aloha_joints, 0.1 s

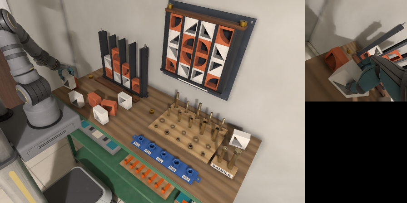R joints -96 19 -41 133 -64 22 111, 336 260 917, 4 -5 -100, 99 9 4, 34, tips 13 15 104, 17 62 105, 3 63 105. Torso joints 578. Base. Camera -175 -780 1599, 63 46 -63, 62 -78 4
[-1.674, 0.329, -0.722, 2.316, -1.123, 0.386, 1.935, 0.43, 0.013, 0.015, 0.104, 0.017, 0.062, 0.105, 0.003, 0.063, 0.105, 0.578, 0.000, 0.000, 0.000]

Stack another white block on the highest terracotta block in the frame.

[-1.550, 0.142, -0.693, 2.233, -0.950, 0.509, 1.568, 0.24, 0.015, 0.038, 0.098, 0.017, 0.048, 0.102, 0.003, 0.054, 0.103, 0.578, 0.000, 0.000, 0.000]
